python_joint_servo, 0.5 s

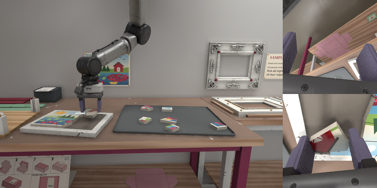R joints -37 26 -1 106 22 -68 139, 153 -367 65, 0 0 -100, 76 -65 0, 55. L joints 48 -2 -61 69 40 -96 56, 525 -64 275, 0 0 -100, 0 -100 0, 94. Torso joints 678. Base. Camera 530 309 292, -68 -70 -21, -71 70 1
right.servo_j([-0.640, 0.453, -0.014, 1.856, 0.377, -1.189, 2.426])
right.gripper.move(0.055)
left.servo_j([0.836, -0.029, -1.066, 1.204, 0.699, -1.681, 0.983])
left.gripper.move(0.094)
torso.move(0.678)
base.move(0.000, 0.000, 0.000)

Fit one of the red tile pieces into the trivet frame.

right.servo_j([-0.577, 0.330, 0.140, 1.775, 0.371, -1.234, 2.641])
right.gripper.move(0.053)
